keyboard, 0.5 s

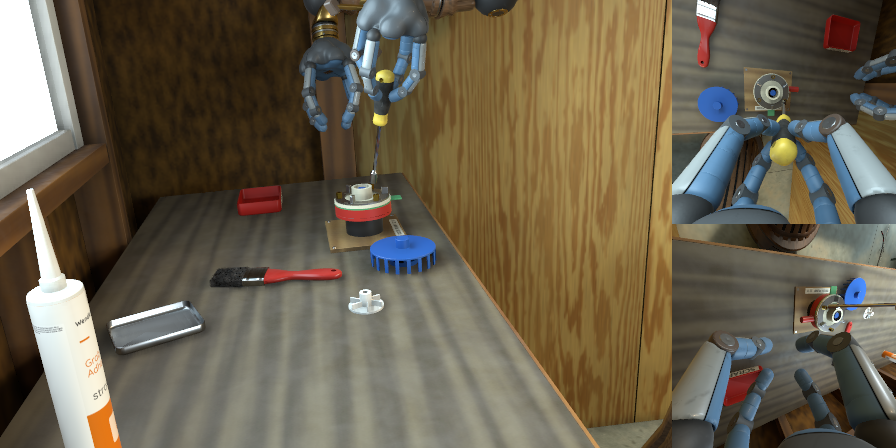R -25 240 1414, 3 91 -42, -65 -30 -69, 53, tips 0 -36 178, 37 0 179, 0 36 179, -36 0 179. L 74 155 1194, -18 96 24, -78 -28 56, 26, tips 0 22 178, 21 0 177, 0 -23 177, -21 0 177. Base. Camera 1383, -3 32 95, 100 9 0

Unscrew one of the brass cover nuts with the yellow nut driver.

R> w1 L> a5 f5 s4 i1 e7 j1 x15
